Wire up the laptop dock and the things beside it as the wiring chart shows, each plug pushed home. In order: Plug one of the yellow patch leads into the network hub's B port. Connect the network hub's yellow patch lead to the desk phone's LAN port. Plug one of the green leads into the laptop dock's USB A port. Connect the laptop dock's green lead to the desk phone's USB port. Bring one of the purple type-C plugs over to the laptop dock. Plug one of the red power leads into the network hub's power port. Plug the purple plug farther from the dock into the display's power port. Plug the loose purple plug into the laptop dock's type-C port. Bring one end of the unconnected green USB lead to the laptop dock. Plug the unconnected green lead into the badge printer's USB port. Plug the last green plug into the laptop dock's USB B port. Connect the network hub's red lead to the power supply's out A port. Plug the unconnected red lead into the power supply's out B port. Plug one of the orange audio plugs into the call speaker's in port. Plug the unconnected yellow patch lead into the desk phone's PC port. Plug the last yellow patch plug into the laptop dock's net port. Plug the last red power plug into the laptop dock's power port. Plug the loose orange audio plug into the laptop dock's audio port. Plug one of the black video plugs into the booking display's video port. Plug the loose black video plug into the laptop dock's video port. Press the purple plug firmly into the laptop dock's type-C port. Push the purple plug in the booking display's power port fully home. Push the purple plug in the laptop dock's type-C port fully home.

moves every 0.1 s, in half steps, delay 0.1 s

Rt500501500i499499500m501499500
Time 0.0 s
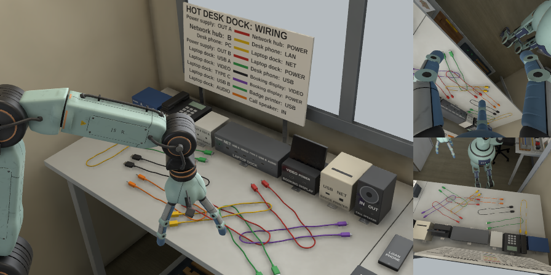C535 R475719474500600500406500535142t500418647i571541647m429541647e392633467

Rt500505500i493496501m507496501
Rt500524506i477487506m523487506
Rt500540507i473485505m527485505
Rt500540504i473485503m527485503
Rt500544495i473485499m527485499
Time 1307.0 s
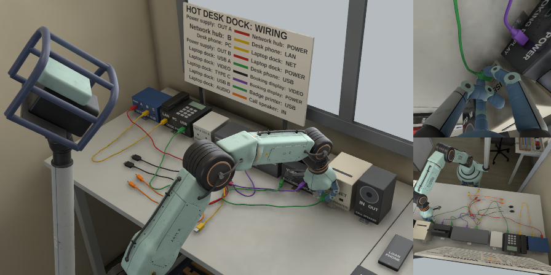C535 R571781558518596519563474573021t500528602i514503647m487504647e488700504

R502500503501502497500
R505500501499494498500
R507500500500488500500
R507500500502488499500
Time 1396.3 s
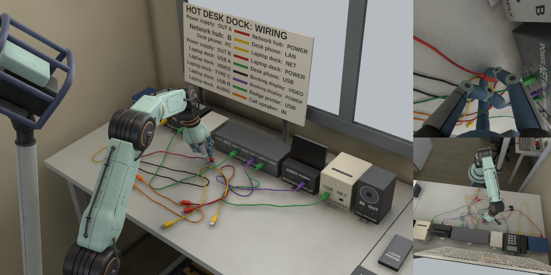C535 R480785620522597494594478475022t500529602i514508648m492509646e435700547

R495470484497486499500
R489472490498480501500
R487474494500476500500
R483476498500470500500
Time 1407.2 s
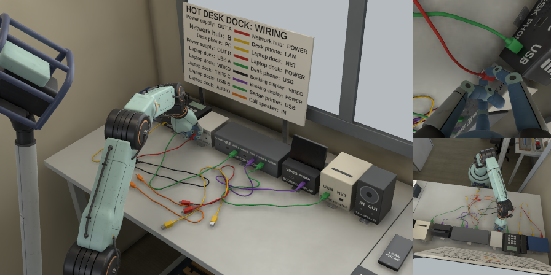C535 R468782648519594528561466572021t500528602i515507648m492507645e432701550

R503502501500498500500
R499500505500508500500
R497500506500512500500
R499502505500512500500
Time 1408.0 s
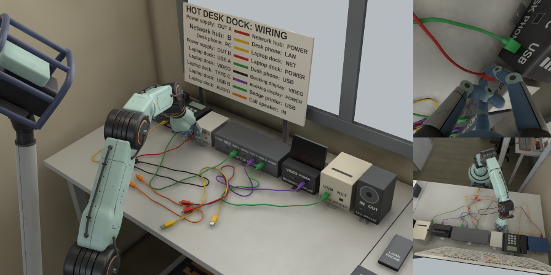C535 R467782648522594527566466566021t500528602i515507648m492507645e431702551

R504500500500490500500
R504500500500490500500
R503500501500496500500
hold
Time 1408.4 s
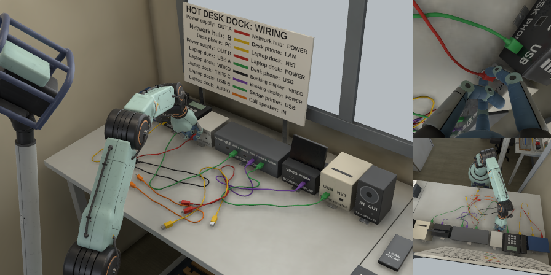C535 R468782648520594528562466571021t500529602i515507648m492507645e432701550

R502502503500502500500
hold
hold
R503500501502496499500
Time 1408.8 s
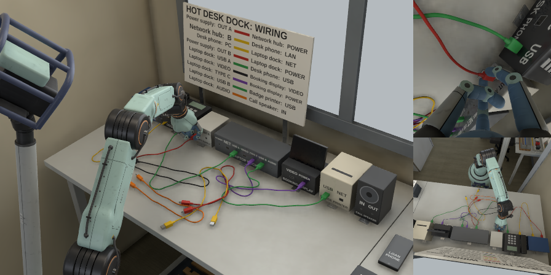C535 R468782648520594528563466570021t500529602i515507648m492507645e432701550

R504500500502492499500
R506500499500490500500
R505502501500492500500
R502502503502500499500
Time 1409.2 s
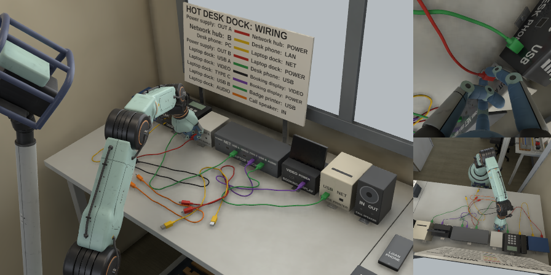C535 R469782647519594529559466573021t500528602i515506648m492507645e432701549

R500502504502508499500
R499500505500512500500
R497500506500512500500
R497502506502512499500
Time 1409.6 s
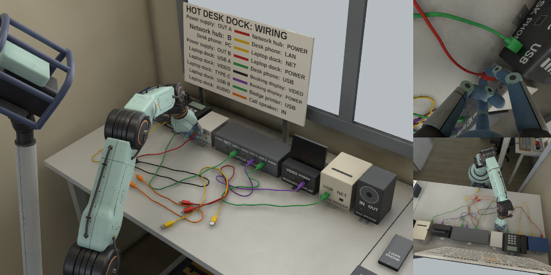C535 R468782648520594528563465570021t500529602i515506648m492507645e432701550

R499502505502510499500
R502502503500502500500
R505502501499492498500
R507500500502488499500
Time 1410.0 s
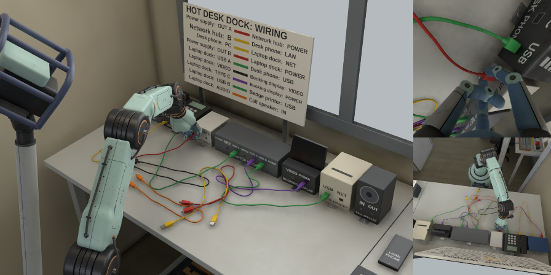C535 R468782648522594528565465567020t500528602i515506648m492507645e431701550

R507500500502488499500
R507502500500488500500
R507502500500488500500
R504502502502498499500
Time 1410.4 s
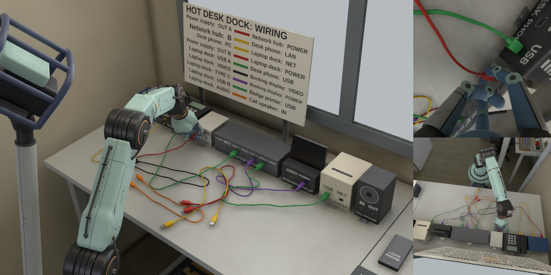C535 R469782648519593530559464573020t500529602i515506648m492506645e432701549

R500500504502508499500
R499500505500510500500
R497502506500512500500
R497502506500512500500
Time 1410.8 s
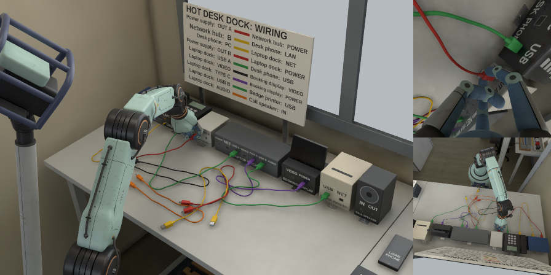C535 R468782648521593529562464570020t500529602i515506648m492506645e432701549

R499502505500510500500
R502502503500502500500
R504500502502492499500
R507500500502490499500
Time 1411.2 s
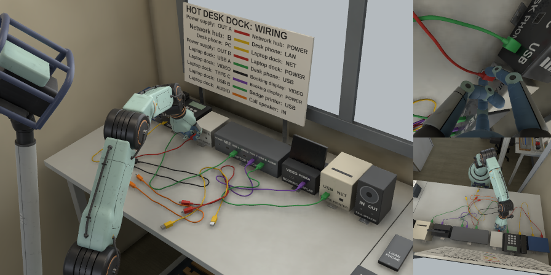C535 R468782648522593529565464567020t500528602i515506648m492506645e431701550

R507502500500490500500
R504502502
R502500503500502500500
hold
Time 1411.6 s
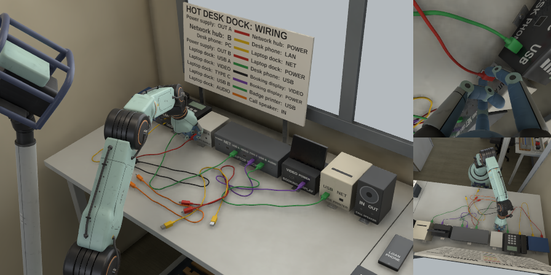C535 R468782648521593530561464571020t500529602i515506648m492506645e432701549

hold
hold
R500502500
R499502498
R498500497
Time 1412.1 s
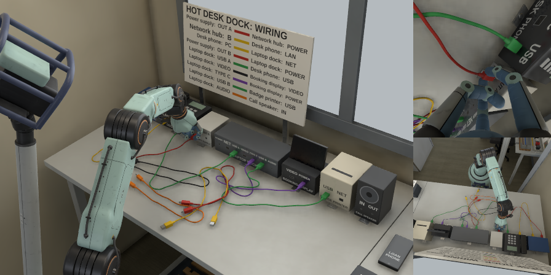C535 R468782648521593530562464570020t500528602i515506648m492507645e431701549

hold
hold
hold
Ri503502500m489507499
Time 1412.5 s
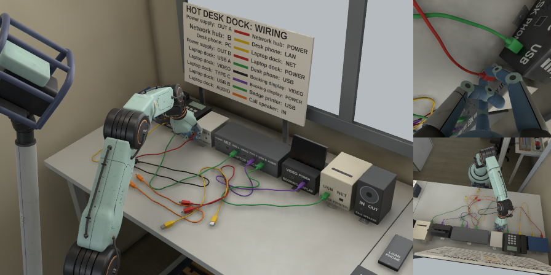C535 R468782647521593530562464570021t500529602i515506648m492507645e431700549

R500500500i504503500
Ri506503500m489506498
Ri504502501m491504500
Ri499501500m498499502
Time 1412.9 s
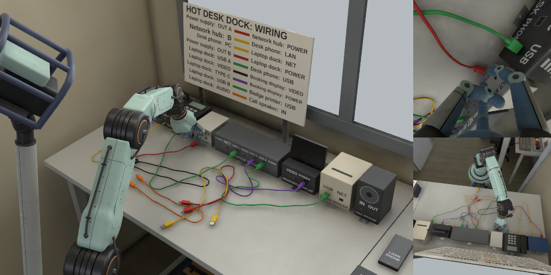C535 R468782648521593530562464570032t500529602i519509648m482513643e431700549

Ri497500499m502497503
Ri497500499m504496502
Rm503497501
hold
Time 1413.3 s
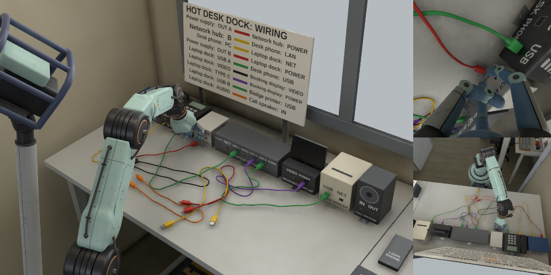C535 R468782647521593530562464570030t500529602i517509647m482511646e431700549

hold
R500498500497502502500
R498494501490506503500
R498492501485510506500
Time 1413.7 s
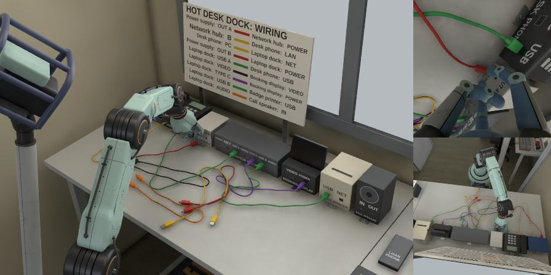C535 R468782647520594528563466570029t500528602i517509647m483510646e431700549

R498492501484512509500
R498492501486510508500
R498494501491506505500
hold
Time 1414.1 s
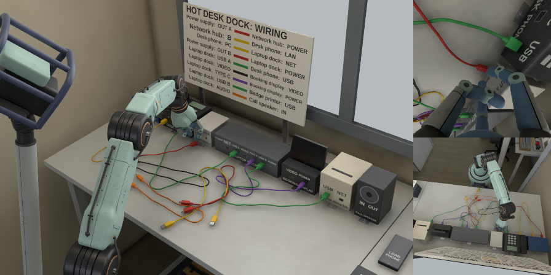C535 R467780647517597516570477568029t500529602i517509647m483510646e432706554

hold
hold
R500504500499502503500
R499508498500504504500
R499512498501506506500
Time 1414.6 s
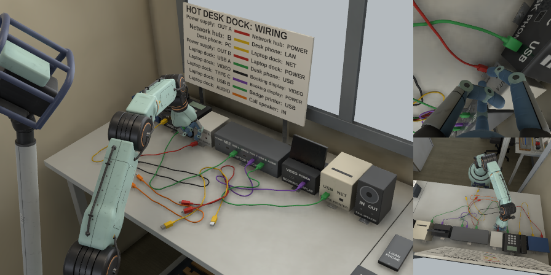C535 R467780647516598515571478567029t500529602i517509647m483510646e432707555

R499514498501506509500
R499516498500506507500
R499518498501504506500
R497516499500502504500
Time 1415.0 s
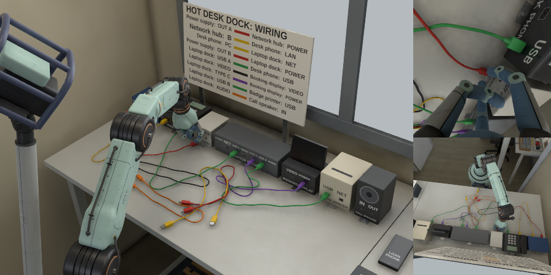C535 R467783647511598515575482564029t500528602i517509647m483510646e433708556

R500516500
R500514500
R500510500
R500506500
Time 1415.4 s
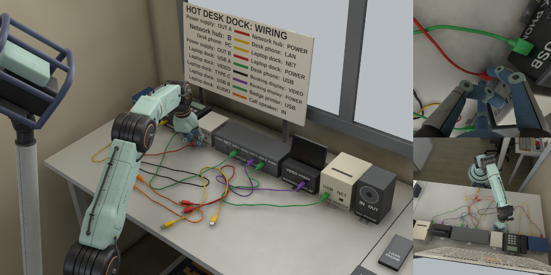C535 R467787647510598515576483563029t500529602i517509647m483510646e434709556

hold
hold
hold
Ri492496499m508495500
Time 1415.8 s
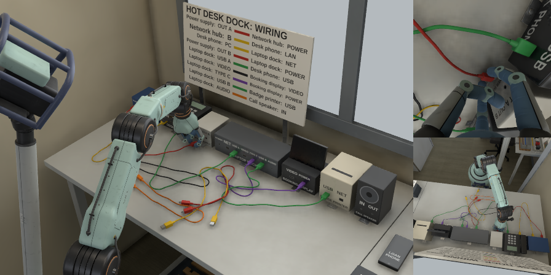C535 R467788647510598515576483563029t500528602i517509647m483510646e434709556

hold
Ri493496500
Ri492496499m508497499
Ri488496497m511496497
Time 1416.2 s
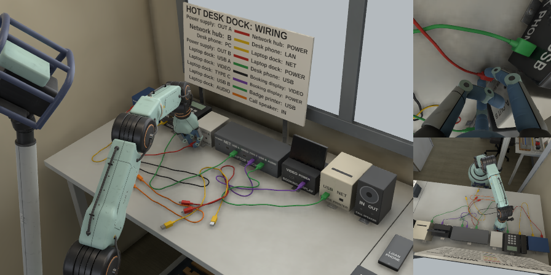C535 R467788647510598515576483563022t500529602i513506648m487506648e434709556

Ri485495495m515495495
Ri482496492m517496493
Ri480497489m520496490
Ri480500490m521498489
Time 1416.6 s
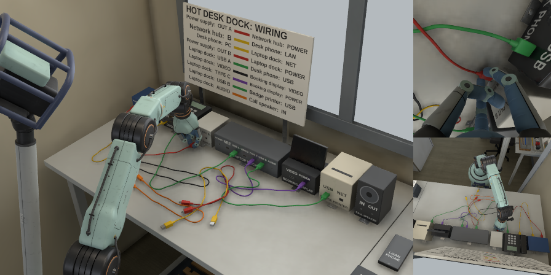C535 R467788647510598515576483563019t500529602i512504649m488504649e434709556

hold
hold
hold
Ri504502500m494503500
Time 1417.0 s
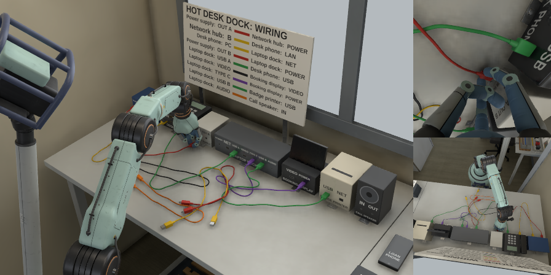C535 R467788647510598515576483563019t500528602i512505649m489504648e434709556

Ri507504500m490506500
Ri509505500m487507500
Ri506503500m492505500
Ri500501499m500501499
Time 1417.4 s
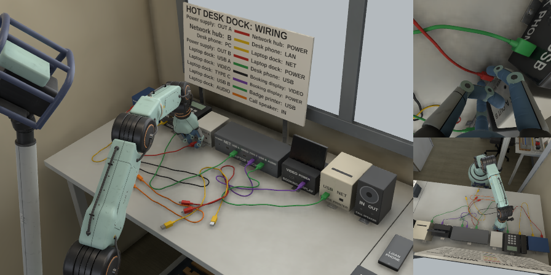C535 R467788647510598515576483563032t500529602i519508649m479510648e434709556

Ri497500499m505499499
hold
Ri498500499
hold
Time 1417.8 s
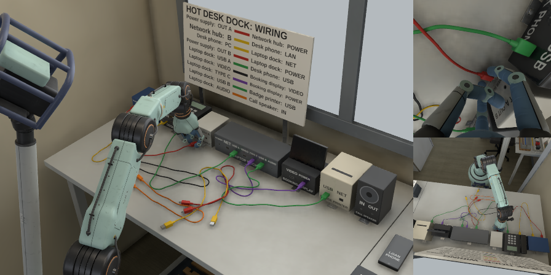C535 R467788647510598515576483563030t500529602i518509648m482510647e434709556

hold
R498502501501502497500
R497502502500504493500i500501500
R497502502499506491500
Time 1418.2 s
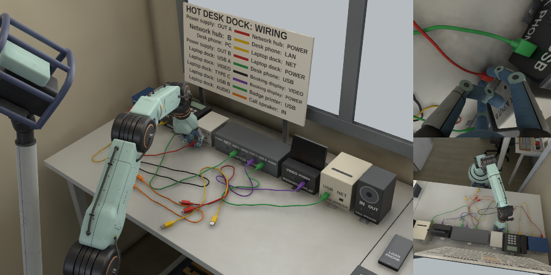C535 R466788647511598515576482562028t500528602i517509647m483510647e434709556

R497504502500508493500
R497504502499508494500
R497502499499506494500
R497502499
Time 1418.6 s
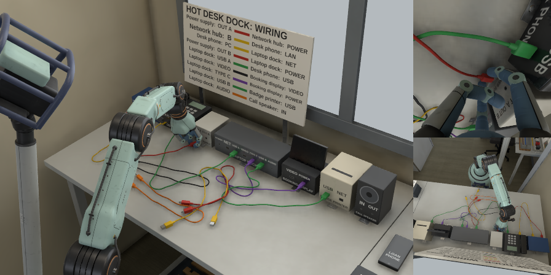C535 R466789647517598514578478558029t500529602i517510647m483510647e432709557

hold
hold
Ri492495500m509495500
hold
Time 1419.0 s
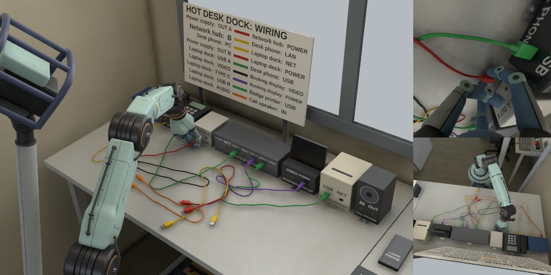C535 R466789647518597514578477558028t500528602i516509647m483509647e432709557

hold
Ri492497498m507497498
Ri488496495m511496495
Ri485496493m514496493
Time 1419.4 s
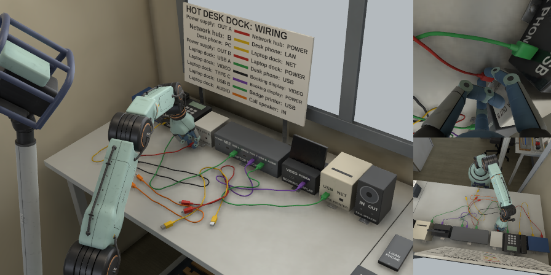C535 R466789647518597514578477558021t500529602i513505649m488505648e432709557

Ri483496491m517496491
Ri480497489m519497490
Ri478499488m522498488
hold
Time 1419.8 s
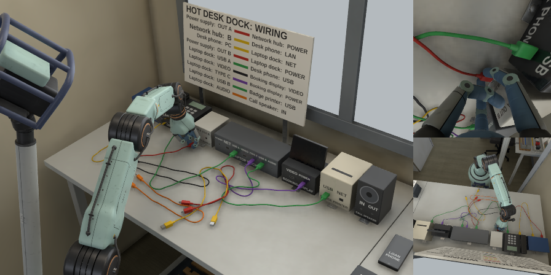C535 R466789647518597514578477558019t500529602i511504647m488504647e432709557

hold
R499496498501498497500
R495492496502494496500
R494488494502492496500
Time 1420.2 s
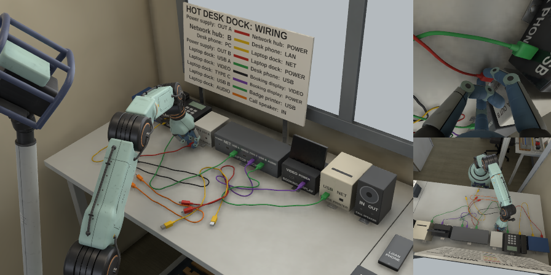C535 R465788647519597514577476559019t500528602i512504647m489504647e431708557

R496488493503490494500
R498486497505486493500
R499484498507484492500
R501484502506484490500
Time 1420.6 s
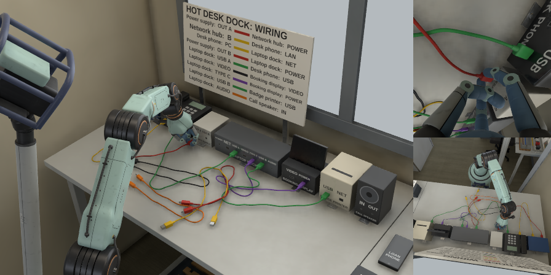C535 R465785646522596519570470565019t500529602i512504647m489504647e430704553

R502486503505488493500
R506490506502492496500
R507492505501496497500
R504498502501498497500
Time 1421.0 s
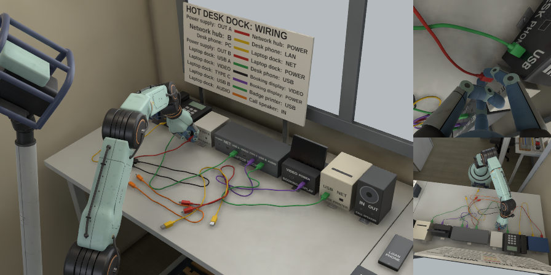C535 R466783647525594524563465569019t500528602i512504647m489504647e430701551

hold
R498500501
hold
R500500500
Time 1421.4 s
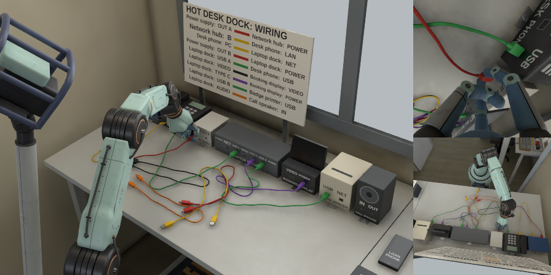C535 R466782647526593524563464569019t500529602i512504647m489504647e429701551

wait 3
R501500502
R502500503
hold
R502500503
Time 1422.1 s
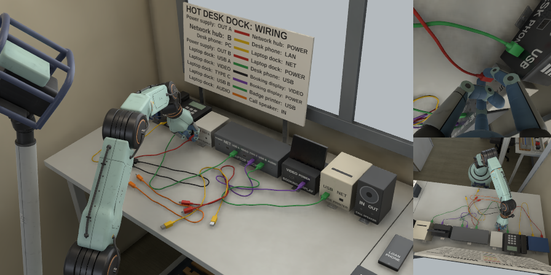C535 R466782648526593524563465569019t500528602i512504647m489504647e430702551

hold
R504500502
R504500502
R502500503
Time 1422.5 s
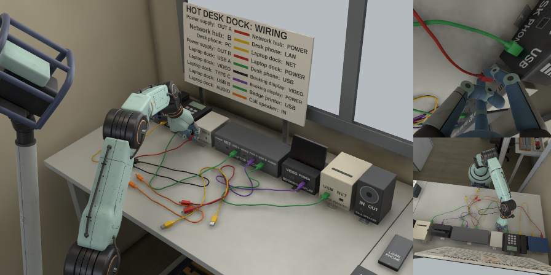C535 R467782648526593524563464569019t500529602i512504647m489504647e430702551

R502500503
hold
R503500501
hold
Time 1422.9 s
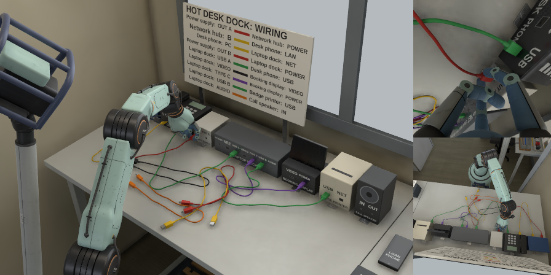C535 R467782649526593524563464569019t500529602i512504647m489504647e430703552

hold
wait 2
R502500499500492500500
R505500497502486499500
R507500496502484499500
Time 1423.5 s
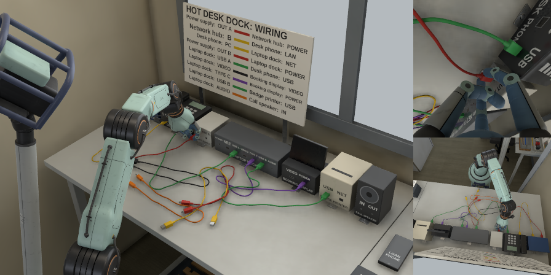C535 R467782649525593525561464571019t500529602i512504647m489504647e430702552

R508500498500486500500
R503500501500498500500
R496500505502512499500
R493500508502520499500
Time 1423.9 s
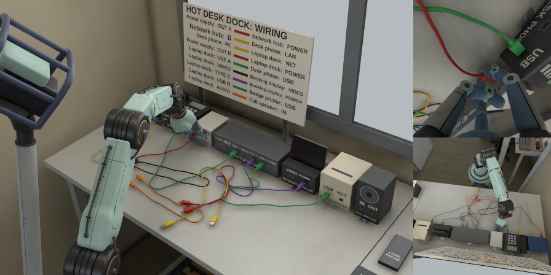C535 R468782648524593528555464575019t500529602i512504647m489504647e431701550

R493500508500520500500
R495500507500520500500
R495502507502518499500
R499502503502502499500
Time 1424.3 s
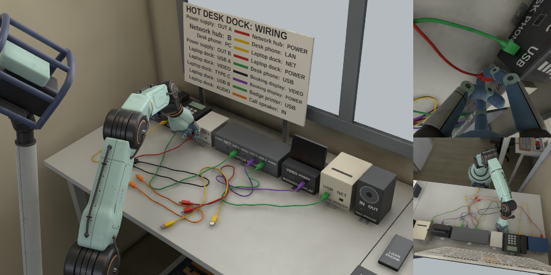C535 R467782649528593524566463566019t500528602i512504647m489503647e430703553

R505500497500486500500
R510500494502480499500
R511500496502478499500
R510500497500476500500
